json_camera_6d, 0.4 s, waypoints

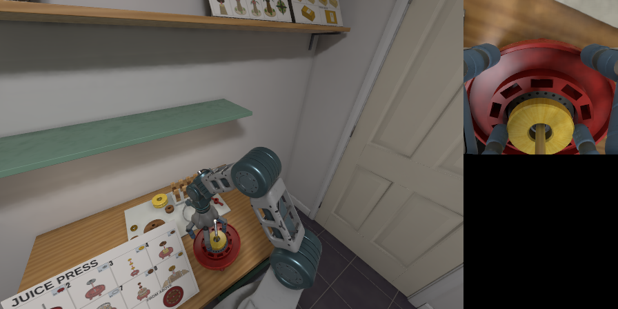R -104 349 747, 6 85 52, 99 -13 10, 116, tips 0 -67 158, 67 0 158, 0 68 158, -68 0 158. Base. Camera 784, 0 -83 -55
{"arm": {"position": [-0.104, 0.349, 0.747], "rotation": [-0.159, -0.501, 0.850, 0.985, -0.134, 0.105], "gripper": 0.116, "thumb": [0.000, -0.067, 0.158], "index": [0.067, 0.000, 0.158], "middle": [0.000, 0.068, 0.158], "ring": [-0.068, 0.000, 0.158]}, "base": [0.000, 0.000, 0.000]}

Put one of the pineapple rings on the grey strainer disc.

{"arm": {"position": [-0.104, 0.352, 0.749], "rotation": [-0.159, -0.504, 0.849, 0.986, -0.131, 0.107], "gripper": 0.144, "thumb": [0.000, -0.082, 0.158], "index": [0.083, 0.000, 0.158], "middle": [0.000, 0.081, 0.159], "ring": [-0.081, 0.000, 0.159]}, "base": [0.000, 0.000, 0.000]}
